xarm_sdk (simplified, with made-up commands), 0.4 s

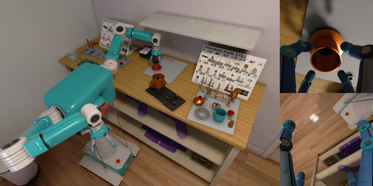R 354 -222 1031, 0 0 -100, 0 100 0, 126, tips 0 -73 123, 72 0 123, 0 72 123, -72 0 123. L 254 645 941, 0 0 -100, 57 82 0, 67, tips 0 40 123, 39 0 123, 0 -40 123, -40 0 123. Base. Camera 795 -503 1798, -39 60 -70, 87 48 -8
right.set_servo_cartesian([353.7, -222.4, 1030.5, 179.9, -0.1, -180.0])
right.set_gripper_position(850)
right.move_thumb(0.0, -72.6, 123.2)
right.move_index(72.4, 0.0, 123.3)
right.move_middle(0.0, 72.4, 123.3)
right.move_ring(-72.4, 0.0, 123.3)
left.set_servo_cartesian([254.0, 644.6, 940.6, -179.9, 0.0, 145.2])
left.set_gripper_position(449)
left.move_thumb(0.0, 40.4, 123.1)
left.move_index(39.4, 0.0, 123.0)
left.move_middle(0.0, -39.6, 123.2)
left.move_ring(-39.7, 0.0, 123.3)
base.move(0.0, 0.0, 0.0)

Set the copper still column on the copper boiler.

right.set_servo_cartesian([353.7, -222.5, 1030.5, 179.9, -0.1, -180.0])
right.move_index(72.3, 0.0, 123.3)
right.move_ring(-72.3, 0.0, 123.3)
left.set_servo_cartesian([253.9, 644.5, 928.6, -179.9, 0.0, 145.2])
left.set_gripper_position(461)
left.move_thumb(0.0, 41.1, 123.0)
left.move_index(40.8, 0.0, 122.8)
left.move_middle(0.0, -41.0, 123.1)
left.move_ring(-41.1, 0.0, 123.2)
base.move(-0.1, 0.0, 0.0)
